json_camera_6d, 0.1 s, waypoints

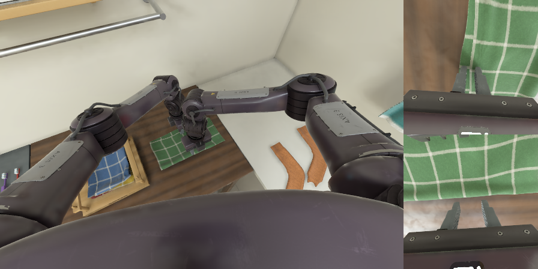R -20 66 723, 0 50 87, 89 -41 23, 40. L -104 -23 820, 1 51 86, 46 76 -46, 15. Base. Head -8 60. Camera 1498, 0 -49 -87
{"right": {"position": [-0.020, 0.066, 0.723], "rotation": [-0.465, -0.768, 0.440, 0.885, -0.406, 0.227], "gripper": 0.040}, "left": {"position": [-0.104, -0.023, 0.820], "rotation": [0.886, -0.402, 0.234, 0.464, 0.757, -0.459], "gripper": 0.015}, "base": [0.000, 0.000, 0.000], "head": [-0.138, 1.049]}

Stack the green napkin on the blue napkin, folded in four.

{"right": {"position": [-0.019, 0.065, 0.723], "rotation": [-0.470, -0.766, 0.438, 0.883, -0.410, 0.230], "gripper": 0.040}, "left": {"position": [-0.106, -0.035, 0.804], "rotation": [0.885, -0.406, 0.227, 0.464, 0.759, -0.457], "gripper": 0.018}, "base": [0.000, 0.000, -0.001], "head": [-0.138, 1.045]}
